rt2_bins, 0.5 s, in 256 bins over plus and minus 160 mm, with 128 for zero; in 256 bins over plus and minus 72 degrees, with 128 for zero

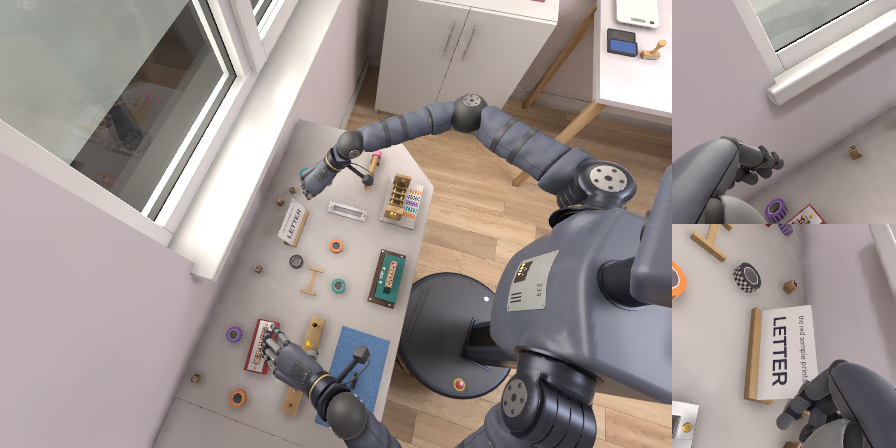R 690 -93 843, 31 -10 -95, 33 94 1, 15, tips 15 25 124, 15 68 126, 6 43 74, -10 40 66, -21 39 60. L 519 321 934, 36 -22 -91, -93 1 -37, 96, tips 15 12 123, 21 -106 124, 4 -106 125, -13 -107 122, -28 -104 102. Base. Camera 407 282 1720, 18 -32 -93, -90 -44 -2

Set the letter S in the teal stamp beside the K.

0 182 131 117 125 122 98 215 128 128 128 128 128 128 128 128 128 128 128 128 128 128 128 128 128 128 128 128 128 0 128 128 128 128 128 128 128 128 128 128 128 128 128 128 128 128 128 128
